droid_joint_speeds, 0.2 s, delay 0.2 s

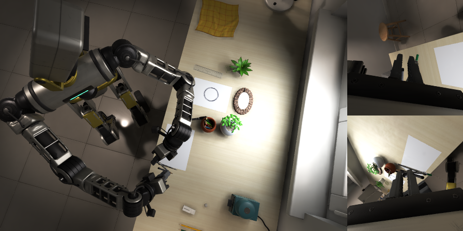R joints 74 -8 -43 51 -108 92 60, 528 123 943, -9 58 -81, -23 -80 -55, 12. L joints 40 38 -25 109 -97 84 -128, 461 112 916, 19 -71 -68, -4 69 -73, 14. Torso joints 325. Camera 481 195 1803, -17 9 -98, 50 86 0

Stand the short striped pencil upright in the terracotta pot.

[-0.01, -0.04, 0.09, -0.02, -0.09, 0.05, 1.49, 1.00, -0.31, 0.12, 0.35, 0.30, -0.15, -0.24, 0.22, 0.88, -0.007]
